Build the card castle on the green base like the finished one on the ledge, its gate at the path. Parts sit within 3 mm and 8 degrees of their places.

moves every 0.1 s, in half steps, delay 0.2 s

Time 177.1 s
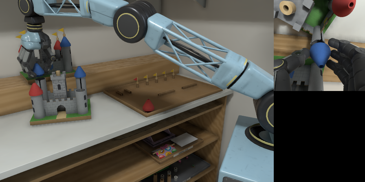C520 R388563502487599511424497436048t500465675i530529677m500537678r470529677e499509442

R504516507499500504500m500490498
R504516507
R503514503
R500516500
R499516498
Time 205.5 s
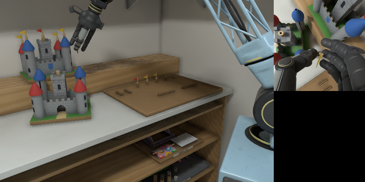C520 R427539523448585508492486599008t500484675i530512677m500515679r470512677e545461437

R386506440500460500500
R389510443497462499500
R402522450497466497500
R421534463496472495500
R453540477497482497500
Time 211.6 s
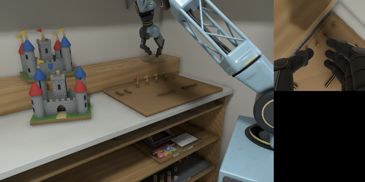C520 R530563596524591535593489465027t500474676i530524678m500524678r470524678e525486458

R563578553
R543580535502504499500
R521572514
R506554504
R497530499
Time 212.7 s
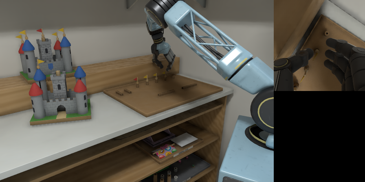C520 R545586608528591532589489455027t500474676i530524678m500524678r470524678e526499473

R500536500503496495500
R502542499
R502546499
R500544500
R500536500
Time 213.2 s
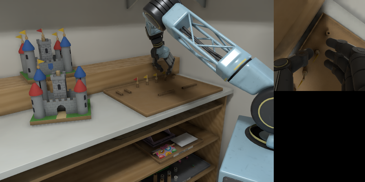C520 R545594609530589534589487457027t500474676i530524678m500524678r470524678e523503473

R500528500
R500514500
hold
R499500498
hold
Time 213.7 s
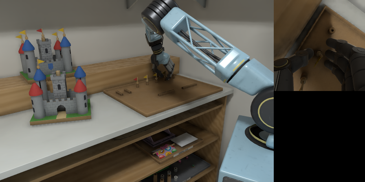C520 R545601609530589534589487457027t500474676i530524678m500524678r470524678e522505474

R500500500t500502500i500498500m500499500r500499500
Rt500505500i500495500m500495500r500495500
Rm500492500r500492500
Rt500505500i500495500m500496500r500496500
Rt500505500i500495500m500496500r500495500
Rt500505500i500495500m500496500r500496500
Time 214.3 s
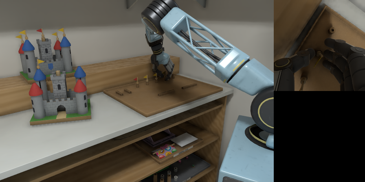C520 R545601609530589534589487457016t500478676i530519678m500518678r470518678e522505474

Rt500501500i500499500m500499500r500499500
Rt500504498i500498499m500498499r500498499
Rt500507498i500497499m500496499r500497499
Rt500507497
R500498500
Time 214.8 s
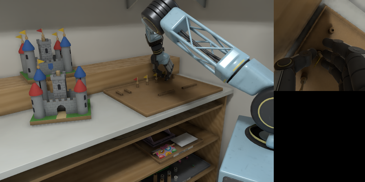C520 R545601609530589534589487457010t500483675i530515678m500516678r470515677e522505474

R500484500t500505498i500498499m500494498r500498499
R500470500t500504499m500493498r500499500
R499460498500498500500
R497458497500496500500t500503499
R487444487500486500500t500504499r500499500
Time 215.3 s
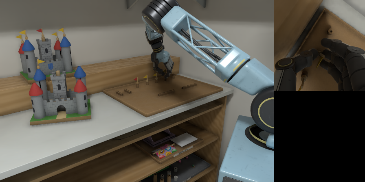C520 R545596609529589534589487457008t500485675i530512676m500517678r470512677e523503473

R475430474500476500500
R454420454500462500500m500493497
R432422440498450501500
R422428428498442501500
R419436425498440501500
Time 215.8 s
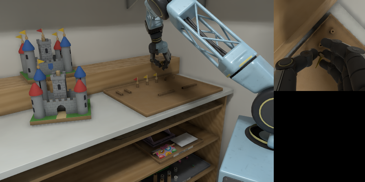C520 R535579600519589540598487482008t500485675i530512676m500517678r470511677e528486461

R417442424500434500500
R414446423500430500500
R413448421498426501500
R412450421496424501500
R412450421496422501500
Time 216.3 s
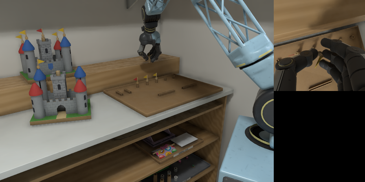C520 R515565582496589545593486535008t500485675i530511676m500517678r470511677e541468446

R412448421498420501500
R410450422496418501500
R408450425496418501500
R409452426496420501500
R406452425496422501500
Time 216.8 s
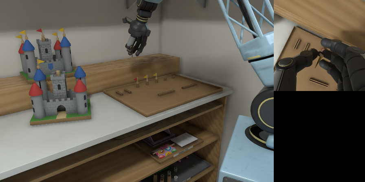C520 R491552561469590531547486587008t500485675i530511676m500516678r470511677e559456440

R406456423496424501500
R405462421496426501500
R405468419498430501500
R401472421497434499500
R398480419497440499500
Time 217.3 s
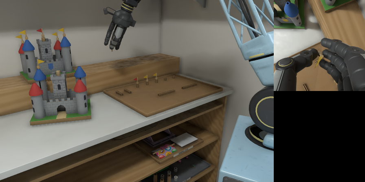C520 R464540538457590502475487596008t500485675i530511676m500516678r470511677e560457445

R399484421496444501500
R403494422496456501500e445532513
R411506428498470501500i500499500m500492497e446530503
R431530442500484500500e460522498
R457546464e477512499
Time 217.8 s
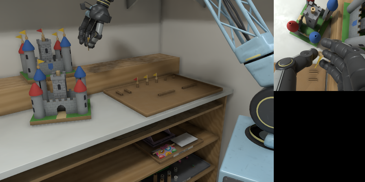C520 R441536519461591483438488578008t500485675i530511676m500516678r470511677e550463449

R480554483
R492552494
R500534500498500501500
hold
hold
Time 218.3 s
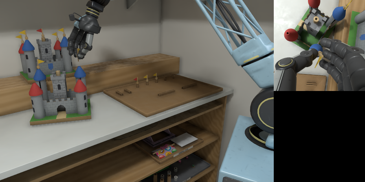C520 R433548512462591481435488575008t500485675i530511676m500516678r470511677e544467448

hold
R501508497501506497500
R501516496501510496500
R501520496501510497500
R499520498499506498500
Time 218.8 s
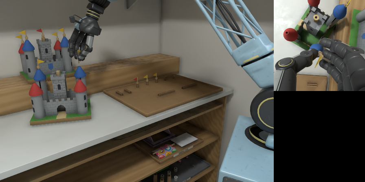C520 R433550512463591482437489577008t500485675i530511676m500516678r470511677e543467448

R499520498
R497520499
R500518500
R500516500
R500510500
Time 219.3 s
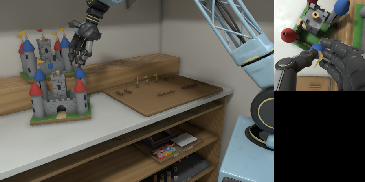C520 R433555512463591483439490579008t500485675i530511676m500516678r470511677e542467448

hold
hold
Rt500503499m500493498
R500500500500502500500t500501500m500498499
Rt500499500m500501500
Ri500501500r500501500
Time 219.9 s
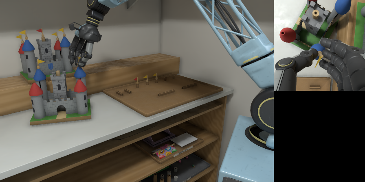C520 R433557512463591483439490579009t500485675i530511676m500517678r470511677e542468448

Rt500499500i500502500m500501500r500502500
R500498500500498500500t500499500
R500480500t500497500i500504500m500503500r500504500
R500460500t500493500i500508501m500506500r500509501
R502440499t500492500i500510501m500506500r500510501
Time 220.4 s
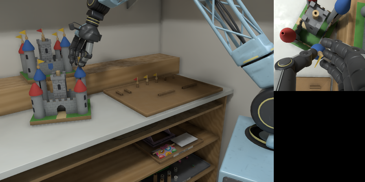C520 R433556512463591483439490579012t500483675i530512676m500519678r470513677e542468448

R503432501500502500500t500493500i500508501r500508501
R509428510500510500500i500505501m500501500
R522428522500520500500
R544434547500534500500r500501500
R566448567500544500500i500501500
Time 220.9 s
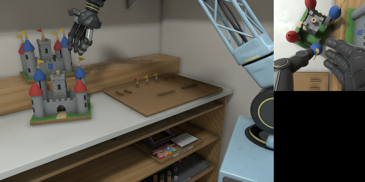C520 R434540513463592485443490581026t500475675i530523678m500524678r470523678e545465446

R583472580500554500500
R588492583501560502500
R590512582500566500500
R590526582502570499500
R589536581502574499500
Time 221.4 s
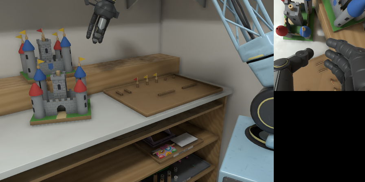C520 R453532532459591503484490598027t500474675i530524678m500524678r470524678e554459442

R588540579502576499500
R587542579502576499500
R584546578502578499500
R583548576501578497500
R585548574501578497500
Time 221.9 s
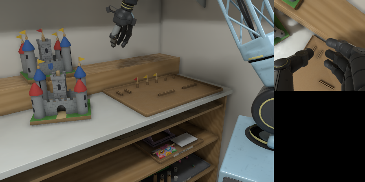C520 R478542555471591530555490583027t500474675i530524678m500524678r470524678e556456437

R583548574503578497500e435532502
R585548575503578497500
R585550575503576497500
R588550577501574497500
R587552573501570497500
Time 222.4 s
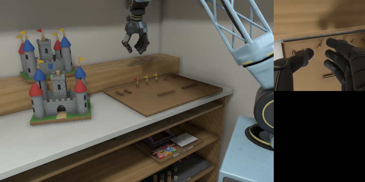C520 R499553573495591541593490535027t500474675i530524678m500524678r470524678e545462439

R587556573501566497500
R583564570501562497500
R578572565501556497500
R558580551502546499500
R540582533502534499500
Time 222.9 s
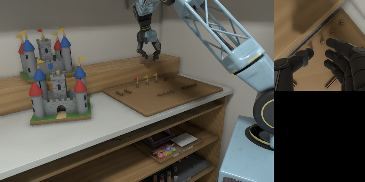C520 R522568591520591536596489476027t500474675i530524678m500524678r470524678e529479453

R520572517502518499500
R506554504
R499528498
hold
R499502498500500500500
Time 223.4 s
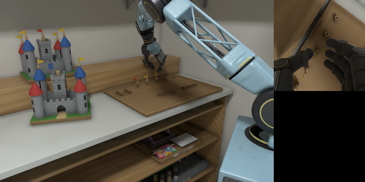C520 R529586598527591532589489457027t500474675i530524678m500524678r470524678e522494464

R500500500
R500502500
R500512500503500497500
R501526497504500494500
R499538498
R502544499501500497500
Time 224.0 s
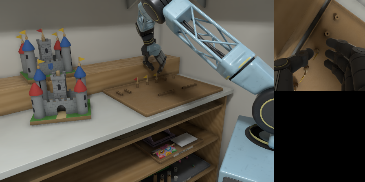C520 R530587598528590533589488457027t500474675i530524678m500524678r470524678e522494463

R503548501
R500546500
R500538500
R502528499
R500516500
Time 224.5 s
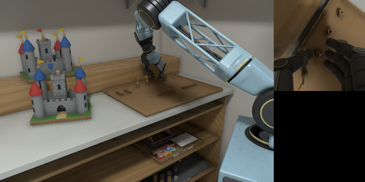C520 R530599597530589534589487456027t500474675i530524678m500524678r470524678e518500465

hold
hold
Rt500501500i500499500m500497499r500499500
Rt500504500i500495500m500494499r500495500
Rt500508500i500492500m500495500r500492500
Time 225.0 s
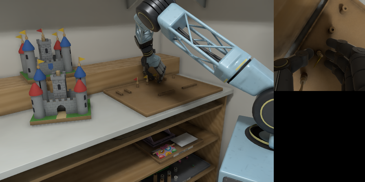C520 R530602597530589534589487457026t500474675i530524678m500524678r470524678e517501465

Rt500506500i500495500m500496500r500495500
Ri500495500m500496500r500495500
Rt500504500i500496500m500495500r500496500
Rt500501500i500499500m500499500r500499500
Rt500504499i500498499m500499499r500498499
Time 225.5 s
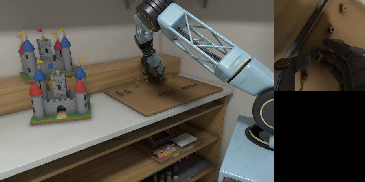C520 R530602597530589534589487457013t500481675i530516678m500517678r470516678e517501465

Rt500506498i500497499m500497499r500497499
Rt500507498
R500498500m500496499
R500486500i500498499m500494498r500498499
R500472500
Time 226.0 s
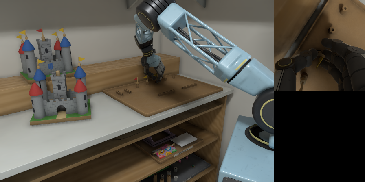C520 R530602597530589534589487457009t500485675i530513677m500517678r470513677e517501465

R499462498i500499500
R497460497500498500500r500499500
R487450485500492500500
R474440471500486500500m500493498
R454432448500476500500i500499500
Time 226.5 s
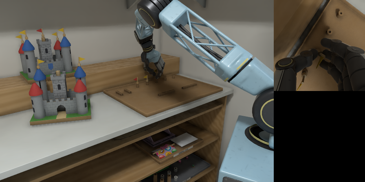C520 R529593596529589535590487459009t500485675i530511677m500517678r470511676e519496462

R438432432500466500500
R428436420500458500500
R424442415498456501500t500505498
R422448414498452501500
R422450414498450501500
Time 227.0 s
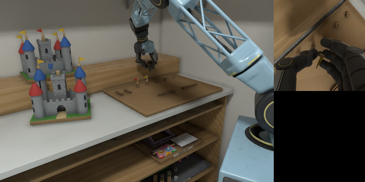C520 R513576579517589542598487488008t500485675i530511677m500517678r470511676e525478443

R421454412498446501500
R422456414498444501500
R421456412498442501500
R421456412498442501500
R419458413498440501500
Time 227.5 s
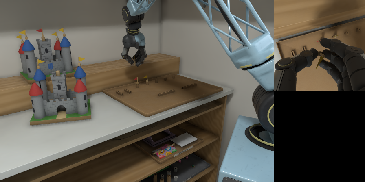C520 R492564557495589545592487536008t500485675i530510677m500517678r470511676e540461427

R422458414498440501500
R422458414498438501500
R421460412498438501500
R421464412498438501500
R421466410497436499500
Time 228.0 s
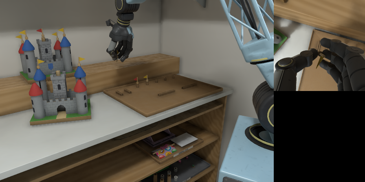C520 R472554536475590537564487576008t500485675i530510677m500517678r470511676e553454423

R419468411497438499500
R417470411496438501500
R414472414496440501500
R411474419498442501500
R401480423497444499500
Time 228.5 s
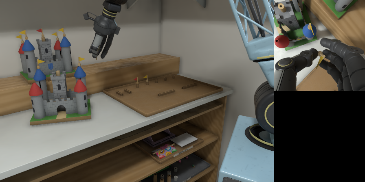C520 R451546512461590518514487598008t500485675i530510677m500517678r470511676e559451423

R396488426497444499500
R394492433498446501500
R394494433496450501500
R391498434498454501500
R391504436498456501500
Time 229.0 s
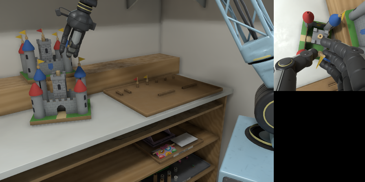C520 R425541492458591497465487593008t500485675i530510677m500517678r470511676e549457428

R396516437498462501500
R406528444498468501500
R430544458499480503500
R456556474
R482556489
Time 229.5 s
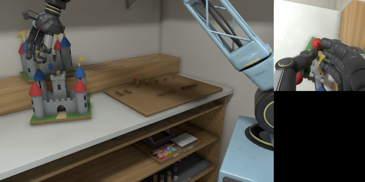C520 R398546475463591482435489575008t500485675i530510677m500517678r470511676e526473436

R494550496
R500530500500500500500t500504499m500492497
R503510501
hold
hold
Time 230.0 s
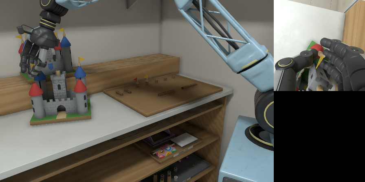C520 R395556473463591481435489575008t500485675i530510677m500516678r470511676e524476436

R503506501503504501500
R502512499505506503500
R501514497505508503500
R500514500507508502500m500493498
R501516502505506503500t500504499
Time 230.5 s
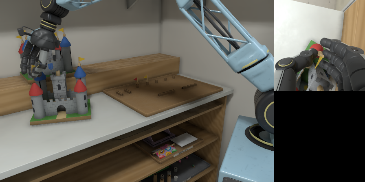C520 R395558473461591484437486576008t500485675i530510677m500516678r470511676e524475435

R502518499
R500520500
R500518500
R499518498t500503499m500494498r500500501
R500516500i500501500
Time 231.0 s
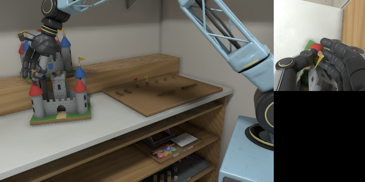C520 R395562473459591487440484578008t500484676i530510677m500516678r470511676e525474433

R500510500t500502499m500495498
Rr500501500
Rt500501500i500501501m500496499
Ri500501501
Rm500497499
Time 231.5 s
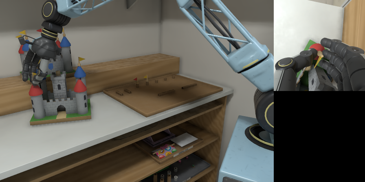C520 R395565473459591488440484578009t500484676i530511677m500516678r470511677e525474434

Rt500501499i500499499m500499499
R500500500500502500500t500500499i500499499m500501500
Ri500500499
Rt500499500i500502500m500501500r500501500
Rt500498500m500501500r500502500
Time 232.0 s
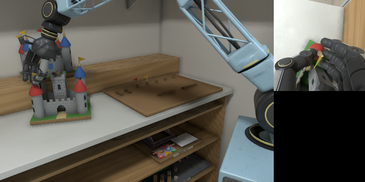C520 R395565473459591488440484579011t500483676i530511677m500517678r470512677e524474433

R502496499500498500500t500496500i500504500m500503500r500504500
R502480499t500493500i500508500m500506499r500509500
R500458500t500493500i500510501m500507500r500510501
R500440500m500504500
R501430502t500497500
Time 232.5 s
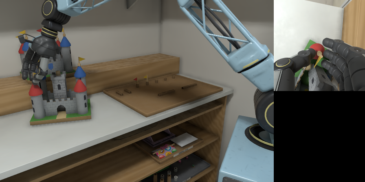C520 R395562473459591488440484578020t500478676i530517677m500521678r470518677e525474433

R512428511r500502500
R527428525500504500500i500501500
R551438549500516500500
R572452567500530500500
R589466581500542500500
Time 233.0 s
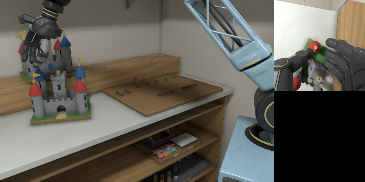C520 R401543478459591490443483581026t500474676i530523678m500524678r470524678e531469432

R593478586500548500500
R595488587499552498500
R593496588497556499500
R593504588497560499500
R593510588499562498500
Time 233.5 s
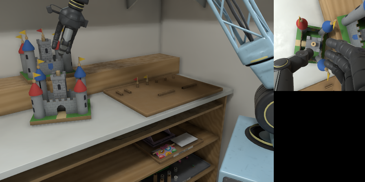C520 R422538498458590505478484596026t500474676i530523678m500524678r470524678e543460429

R591516586501564497500
R591522586502566499500e503492476
R591526586500568500500
R588530585500570500500
R589532587500572500500
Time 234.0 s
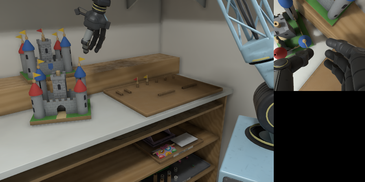C520 R449542524468590528539486591026t500474676i530523678m500524678r470524678e550455423

R586534586499570498500
R586536586499570498500
R586540586502570499500
R586542586502570499500
R586542586502566499500
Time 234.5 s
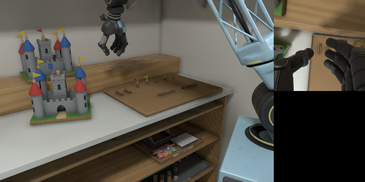C520 R472551546489591540585488550026t500474676i530523678m500524678r470524678e541460424

R585542588502564499500
R586542586500562500500
R586544586500560500500
R585548588502556499500
R584554584502552499500
